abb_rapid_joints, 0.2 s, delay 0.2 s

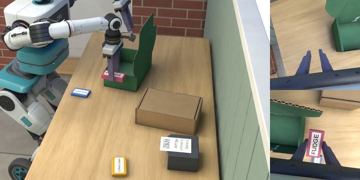R joints 121 31 -114 89 -64 85 -130, 494 -165 898, 1 0 -100, 1 -100 0, 51. L joints 125 66 -102 126 -84 88 -119, 422 267 922, 34 1 -94, 1 -100 0, 30. Torso joints 213. Base. Camera 1068 -1587 1869, -26 78 -57, 95 32 1
T_ROB_R: MoveAbsJ [121.4,31.1,-113.7,88.7,-63.7,84.8,-129.5], vmax, fine, tool0;
T_ROB_R: g_MoveTo 50.8;
T_ROB_L: MoveAbsJ [124.8,65.6,-101.9,126.3,-84.4,87.9,-119.3], vmax, fine, tool0;
T_ROB_L: g_MoveTo 29.8;
Set_torso [212.9];
Set_base [0.0,0.0,0.0];

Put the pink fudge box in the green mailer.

T_ROB_R: MoveAbsJ [121.5,16.9,-110.0,77.6,-59.0,87.4,-125.6], vmax, fine, tool0;
T_ROB_R: g_MoveTo 48.9;
T_ROB_L: MoveAbsJ [124.8,65.7,-101.9,126.3,-84.4,87.9,-119.4], vmax, fine, tool0;
Set_base [0.2,-0.1,0.0];
